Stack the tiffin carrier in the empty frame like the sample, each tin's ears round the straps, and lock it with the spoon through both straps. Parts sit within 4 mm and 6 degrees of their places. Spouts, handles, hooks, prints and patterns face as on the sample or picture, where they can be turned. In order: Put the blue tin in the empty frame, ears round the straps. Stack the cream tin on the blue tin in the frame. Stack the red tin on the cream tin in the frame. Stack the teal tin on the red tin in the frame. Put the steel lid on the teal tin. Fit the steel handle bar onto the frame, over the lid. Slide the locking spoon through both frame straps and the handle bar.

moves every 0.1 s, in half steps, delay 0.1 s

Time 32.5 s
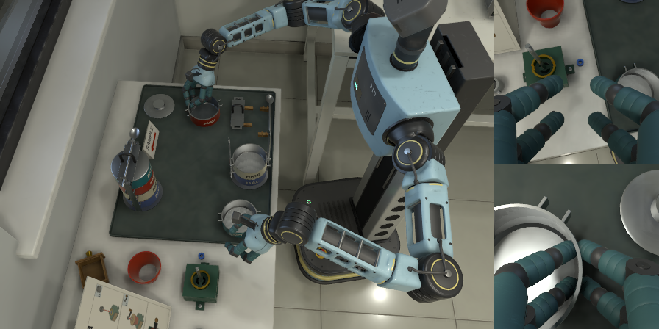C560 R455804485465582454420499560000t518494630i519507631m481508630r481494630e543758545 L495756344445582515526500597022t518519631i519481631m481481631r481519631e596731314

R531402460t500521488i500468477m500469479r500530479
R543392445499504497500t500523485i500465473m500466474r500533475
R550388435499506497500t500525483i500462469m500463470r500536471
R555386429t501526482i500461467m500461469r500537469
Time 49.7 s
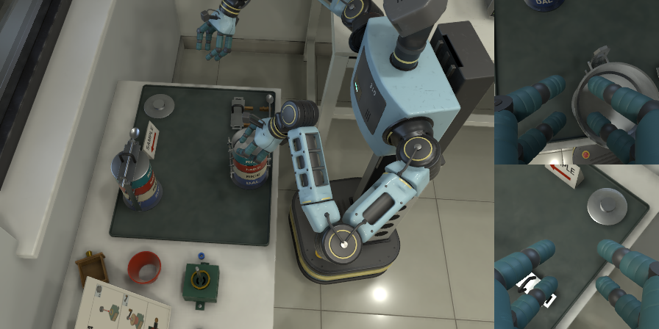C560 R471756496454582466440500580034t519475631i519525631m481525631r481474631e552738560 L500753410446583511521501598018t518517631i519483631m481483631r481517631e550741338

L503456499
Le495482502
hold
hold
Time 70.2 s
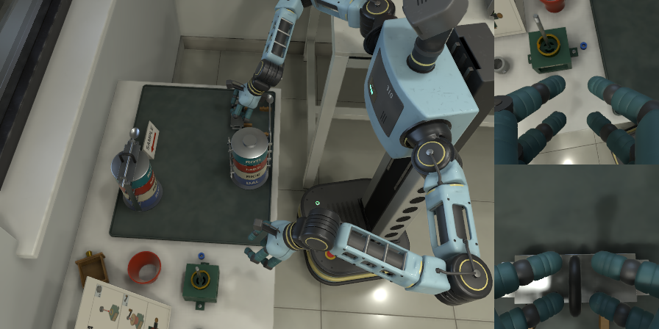C560 R491808478453588502504500600019t519482609i519518609m481518609r481482609e544737545 L506756340444582513524500597018t518517631i519483631m481483631r481517631e609728313

Rt500505500i500495500m500495500r500505500
Rt500505500i500495500m500495500r500505500
Rt500505500i500495500m500495500r500505500
Rt500505500i500495500m500495500r500505500
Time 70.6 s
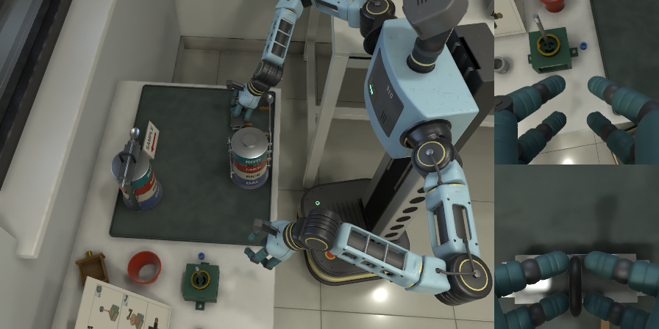C560 R490808478453588502504500600008t519488609i519513609m481512609r481487609e544737545 L506756340444582513524500597018t518517631i519483631m481483631r481517631e609728313

Rt500501499i500499499m500499499r500500499
Rt500502497i500496497m500496497r500504497
Rt500505495i500492494m500493494r500507494
Rt500506495i500490493m500491493r500510493
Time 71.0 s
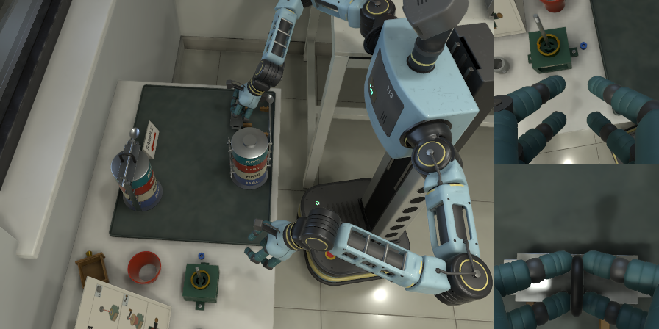C560 R491808478453588502504500600005t519490610i519511609m481510609r481489609e544737545 L506756340444582513524500597018t518517631i519483631m481483631r481517631e609728313

Rr500509494
Rr500508494
Ri500492494
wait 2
R503480499500498500500
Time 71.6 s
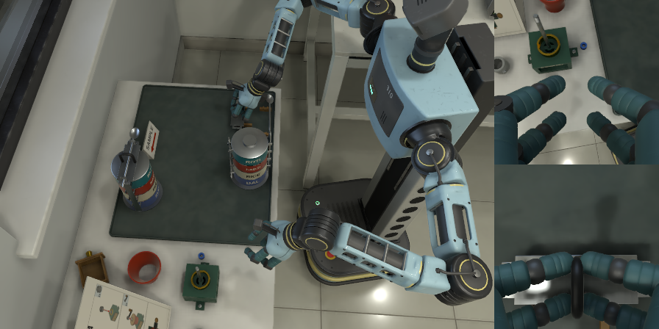C560 R490808478453588502504500600002t519491608i519510609m481509608r481491608e544737545 L506756340444582513524500597018t518517631i519483631m481483631r481517631e609728313

R504460495500494500500
R506428483500482500500
R509406469500470500500
R512394457500460500500e498458504
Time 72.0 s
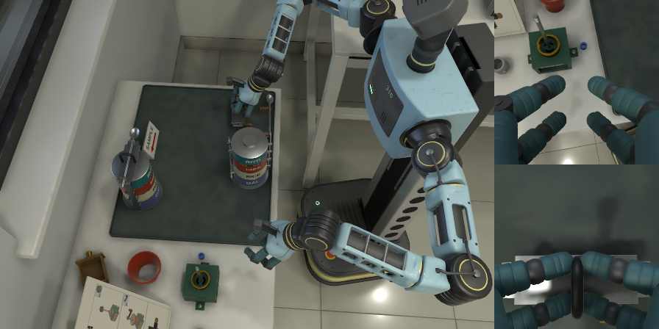C560 R491799476453588499496500600002t519491608i519510609m481509608r481491608e545734546 L506756340444582513524500597018t518517631i519483631m481483631r481517631e609728313

R514392449500452500500e496454500
R513392446500448500500e495458497
R512392444500446500500e493464496
R512392444500446500500e490466488
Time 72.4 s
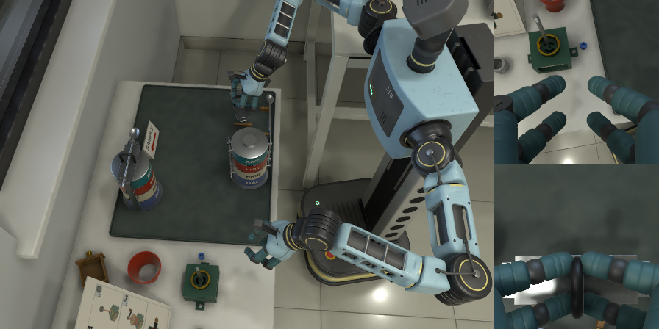C560 R493782467455588486470499595002t519491608i519510609m481509608r481491608e544727546 L506756340444582513524500597018t518517631i519483631m481483631r481517631e609728313

R514394444500448500500e488464488
R514400444498448499500
R512406444498448499500
R512420444498446499500
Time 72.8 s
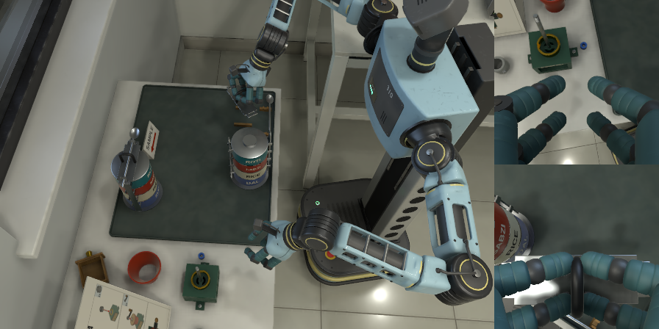C560 R495767459460588476447499585002t519491608i519510608m481509608r481491608e543723545 L506756340444582513524500597018t518517631i519483631m481483631r481517631e609728313

R512434444498446499500
R512446444500446500500
R512454444499448502500
R512460444499448502500
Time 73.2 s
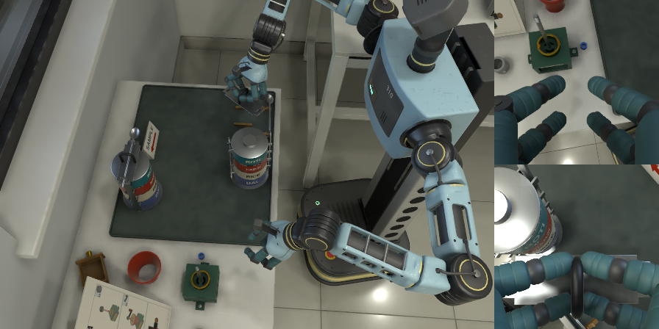C560 R497756448471589464422499562002t519491608i519510608m481509608r481491608e538719539 L506756340444582513524500597018t518517631i519483631m481483631r481517631e609728313

R512466444497448501500
R512474444498448499500
R512482444498448499500
R512490444500446500500
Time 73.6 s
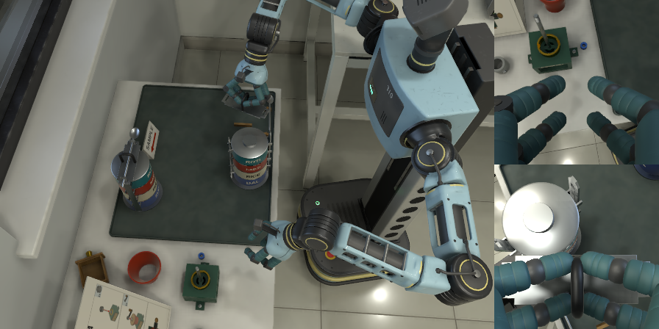C560 R498752440481588458409500541002t519491608i519510608m481509608r481491608e535719535 L506756340444582513524500597018t518517631i519483631m481483631r481517631e609728313

R512496444500446500500
R512500444498448499500e475504447
R512504444498448499500e475506446
R514510444497450501500e475510441 L503498504
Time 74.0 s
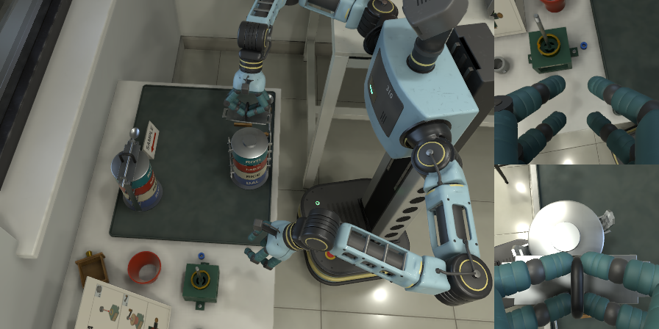C560 R500751430494589454401500512002t519491608i519510608m481509608r481491608e531719527 L506756340444582513524500597018t518517631i519483631m481483631r481517631e609728313

R512514448499452502500t500505497i500491493r500507495e479510443
R510514456499460502500
R509512469500470500500
R506506483498482499500
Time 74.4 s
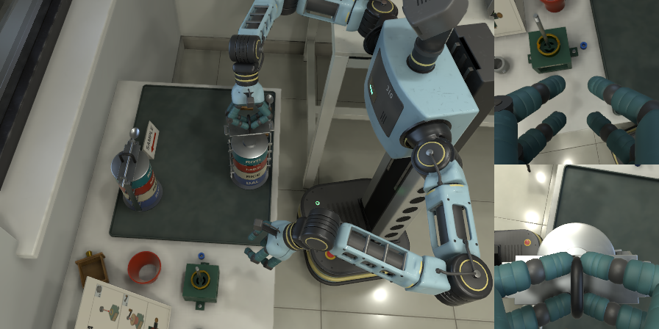C560 R502754421507589454401500485002t519491608i519510608m481509608r481491608e527721516 L506756340444582513524500597018t518517631i519483631m481483631r481517631e609728313

R504502493
hold
hold
hold
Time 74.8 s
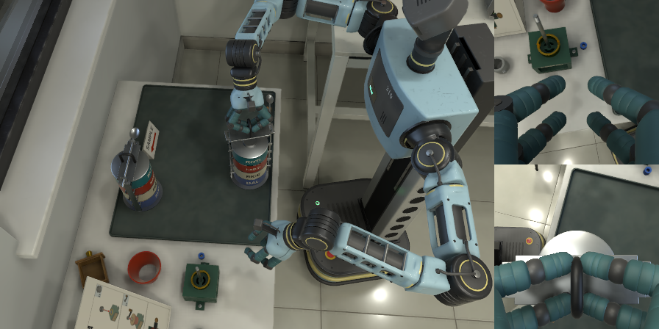C560 R502754420509588454402500481002t519491608i519510608m481509608r481491608e526721515 L506756340444582513524500597018t518517631i519483631m481483631r481517631e609728313

hold
R504506502503498504500
R504514502505498504500
R504524502
R502528501504498502500
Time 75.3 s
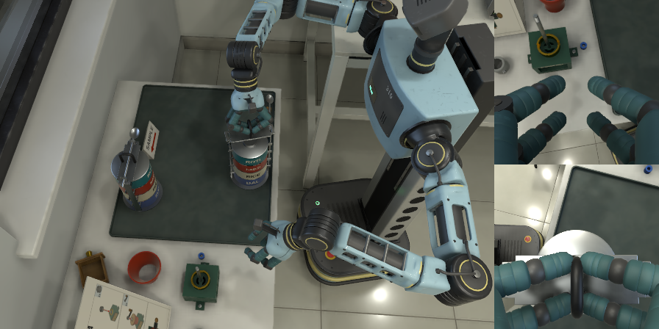C560 R502756420508589455402499480002t519491608i519510608m481509608r481491608e526722514 L506756340444582513524500597018t518517631i519483631m481483631r481517631e609728313

R502530501
R502530501
R501528503
R503524504
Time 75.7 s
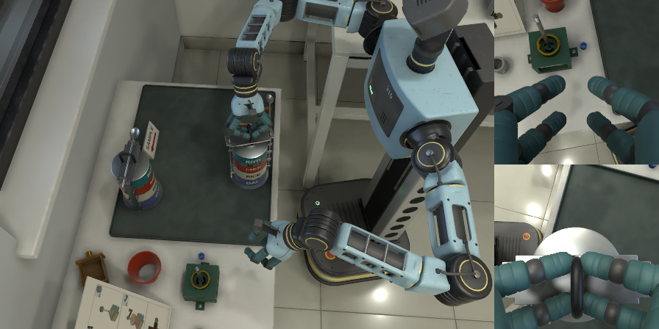C560 R502760419508590456402499480002t519491608i519510608m481509608r481491608e526723514 L506756340444582513524500597018t518517631i519483631m481483631r481517631e609728313

R503516504
hold
hold
Rt500504498i500493495m500494495r500506496
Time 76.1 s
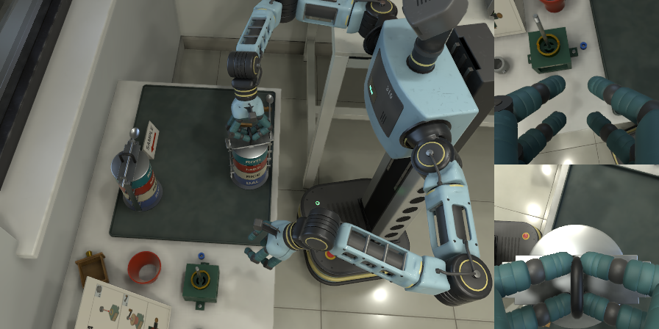C560 R502763420508590456402499480002t519491608i519510608m481509608r481491608e526725514 L506756340444582513524500597018t518517631i519483631m481483631r481517631e609728313

Rt500501500i500498499m500498499r500502499
Rt500499500i500501500m500501500r500499500
Rt500497500i500503500m500503500r500497500
R501500503t500495500i500505500m500505500r500495500
Rt500493500i500507500m500507500r500493500
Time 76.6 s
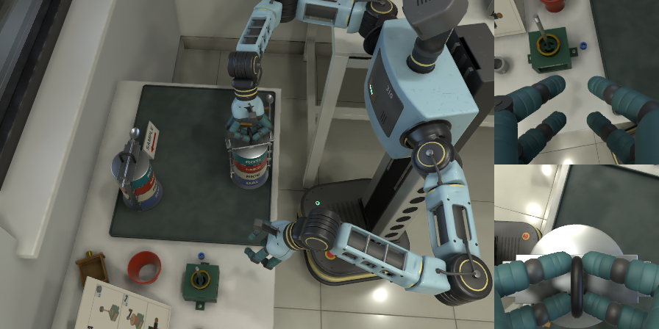C560 R502763420508590456402499480007t519489609i519512609m481512609r481488609e526725514 L506756340444582513524500597018t518517631i519483631m481483631r481517631e609728313

Ri500505500m500505500r500495500
Rt500497500
hold
hold
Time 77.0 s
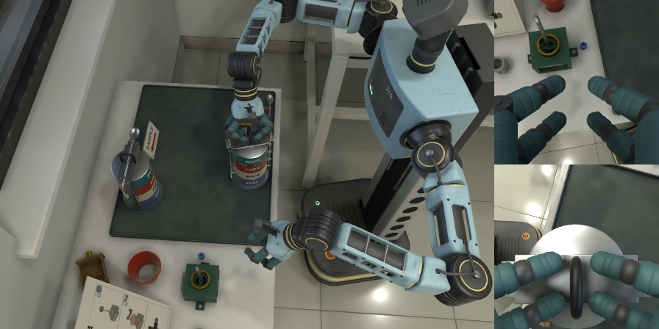C560 R502763420508590456402499480018t519483609i519517609m481517609r481483609e526725514 L506756340444582513524500597018t518517631i519483631m481483631r481517631e609728313

R501480503t500494500i500506500m500506500r500494500
R503460504t500493501i500507501m500508501r500492501
R505432509502502501500
R508416520t500497500
R512430544506504501500i500502500
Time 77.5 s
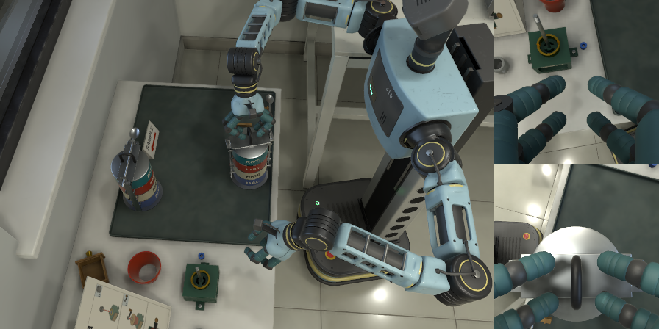C560 R502757420508590457402499480031t519476610i519523610m481524609r481476609e526721514 L506756340444582513524500597018t518517631i519483631m481483631r481517631e609728313

R518460571513506502500
R525502599517508502500
R528536616521510503500
R529562621521510502500e538514590
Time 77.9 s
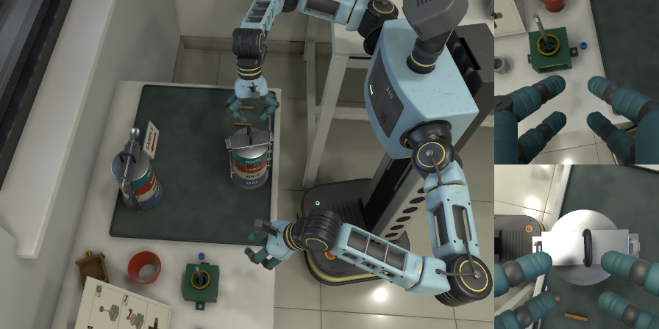C560 R504750429506592461402499483033t519476609i519525610m481525610r481475610e528719520 L506756340444582513524500597018t518517631i519483631m481483631r481517631e609728313

R529580621521510502500e544518588
R531588618521510502500
R532592616521510502500
R530594615522510500500
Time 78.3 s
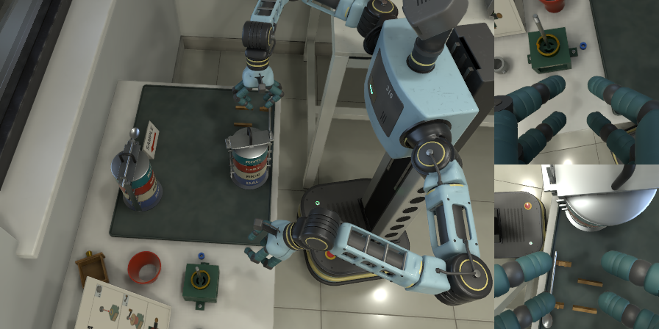C560 R509762448502596471401498488033t519476609i519525609m481525610r481475610e535721535 L506756340444582513524500597018t518517631i519483631m481483631r481517631e609728313

R529594617521510499500
R530594615521510499500
R530592615521510499500
R530592615522510500500
